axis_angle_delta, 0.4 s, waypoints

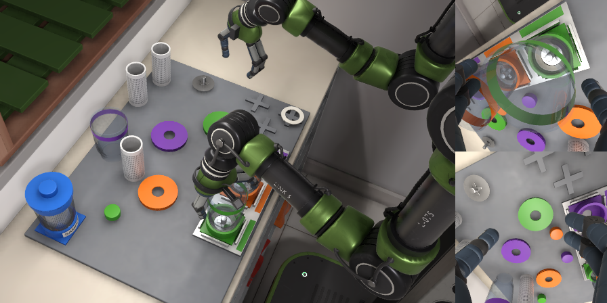R 523 -222 1019, 0 0 -100, -96 29 0, 72, tips 0 -45 145, 12 44 146, -12 44 147. L 401 115 949, -18 -29 -94, 52 78 -34, 113, tips 0 66 145, 12 -65 146, -12 -64 147. Base. Camera 233 692 1918, 18 -57 -80, -91 -41 9

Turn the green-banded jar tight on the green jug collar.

right position: -0.1 0.0 0.0; gripper: 7.2; thumb: 0.0 0.0 0.0; index: 0.0 0.0 0.0; middle: 0.0 0.1 0.0
left position: -0.1 0.1 -1.1; rotation: -0.17 0.02 0.99 58.4; gripper: 11.3; thumb: 0.0 0.1 0.0; index: 0.0 0.0 0.0; middle: 0.0 0.0 0.0
base: 0.0 0.0 0.0
